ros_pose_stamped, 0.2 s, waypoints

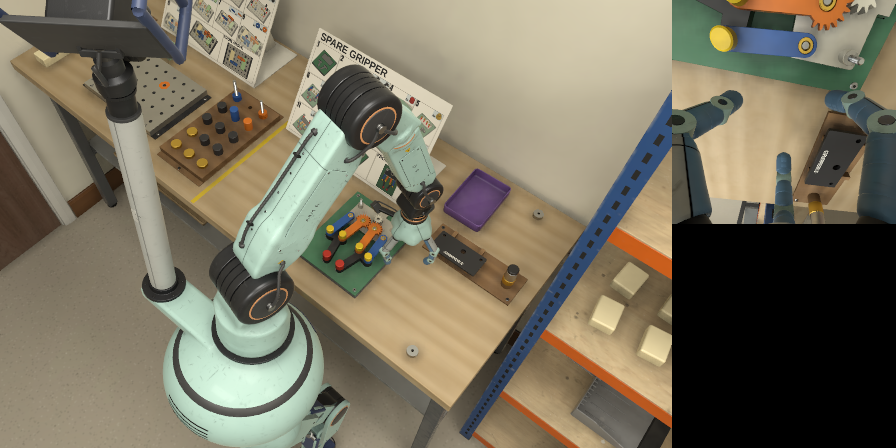R 357 -102 61, 0 1 -100, 94 -34 -1, 89, tips 0 -52 146, 45 26 147, -45 26 147. Base. Camera -339 -455 1322, 43 35 -83, 64 -77 0
pose: {position: {x: 0.3571, y: -0.1015, z: 0.0612}, orientation: {x: -0.818, y: -0.576, z: 0.000, w: 0.003}}
gripper: {position: 0.0888}
thumb: {thumb_x: 0.0000, thumb_y: -0.0525, thumb_z: 0.1464}
index: {index_x: 0.0454, index_y: 0.0261, index_z: 0.1468}
middle: {middle_x: -0.0455, middle_y: 0.0260, middle_z: 0.1469}
base: {forward: 0.0000, left: 0.0000, turn_left: 0.000}

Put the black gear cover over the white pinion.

pose: {position: {x: 0.3832, y: -0.1267, z: 0.0612}, orientation: {x: -0.794, y: -0.607, z: 0.000, w: -0.001}}
gripper: {position: 0.0898}
thumb: {thumb_x: 0.0000, thumb_y: -0.0524, thumb_z: 0.1461}
index: {index_x: 0.0452, index_y: 0.0268, index_z: 0.1467}
middle: {middle_x: -0.0453, middle_y: 0.0267, middle_z: 0.1468}
base: {forward: -0.0001, left: 0.0002, turn_left: 0.000}
